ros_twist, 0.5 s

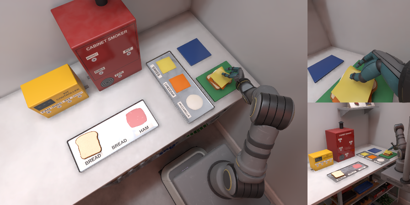R 455 -342 74, 77 22 -60, 27 -96 0, 14, tips 13 20 105, 13 56 107, 5 37 59. Base. Camera 229 239 871, 32 -20 -93, -53 -85 -1

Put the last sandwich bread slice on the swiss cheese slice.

twist: {linear: {x: 0.003, y: 0.024, z: 0.105}, angular: {x: 0.02, y: 0.00, z: 0.05}}
gripper: {position: 0.026}
thumb: {thumb_x: 0.000, thumb_y: 0.000, thumb_z: 0.000}
index: {index_x: 0.002, index_y: -0.001, index_z: -0.004}
middle: {middle_x: 0.000, middle_y: 0.000, middle_z: 0.004}
cmd_vel: {linear: {x: 0.000, y: 0.000}, angular: {z: 0.000}}
